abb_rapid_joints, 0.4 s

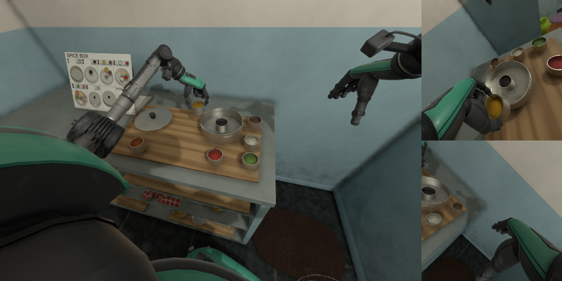R joints 101 39 -84 93 -104 67 -148, 581 -80 255, 0 0 -100, 91 42 0, 96, tips 15 -12 123, 21 106 124, 4 106 125, -13 107 122, -28 104 102. L joints 51 49 -19 69 80 -86 -53, 565 391 135, -1 0 -100, -61 79 1, 35, tips 15 -12 124, 15 -79 125, 6 -45 63, -10 -43 56, -22 -42 51. Torso joints 271. Base. Camera 114 42 505, 57 38 -73, 50 -86 -5
T_ROB_R: MoveAbsJ [100.5,39.4,-83.7,93.3,-104.3,67.3,-147.7], vmax, fine, tool0;
T_ROB_R: g_MoveTo 96.0;
T_ROB_R: Set_thumb [15.0,-12.0,123.1];
T_ROB_R: Set_index [21.1,105.6,124.2];
T_ROB_R: Set_middle [4.0,106.3,125.3];
T_ROB_R: Set_ring [-12.5,106.7,121.6];
T_ROB_R: Set_little [-28.1,104.4,102.2];
T_ROB_L: MoveAbsJ [50.7,48.8,-18.5,68.7,80.1,-86.3,-52.9], vmax, fine, tool0;
T_ROB_L: g_MoveTo 35.3;
T_ROB_L: Set_thumb [15.2,-12.0,124.3];
T_ROB_L: Set_index [15.3,-79.2,125.2];
T_ROB_L: Set_middle [6.2,-45.4,63.1];
T_ROB_L: Set_ring [-10.3,-43.3,55.9];
T_ROB_L: Set_little [-21.8,-41.6,51.1];
Set_torso [271.3];
Set_base [0.0,0.0,0.0];

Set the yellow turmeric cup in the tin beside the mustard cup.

T_ROB_R: MoveAbsJ [100.5,39.4,-83.6,93.4,-104.3,67.3,-147.7], vmax, fine, tool0;
T_ROB_L: MoveAbsJ [64.6,35.2,-26.3,52.3,73.0,-84.5,-56.9], vmax, fine, tool0;
T_ROB_L: g_MoveTo 20.1;
T_ROB_L: Set_thumb [15.7,-21.1,123.5];
T_ROB_L: Set_index [16.0,-70.8,124.4];
T_ROB_L: Set_middle [6.2,-45.1,63.2];
T_ROB_L: Set_ring [-10.4,-43.6,55.7];
T_ROB_L: Set_little [-21.4,-41.5,51.1];
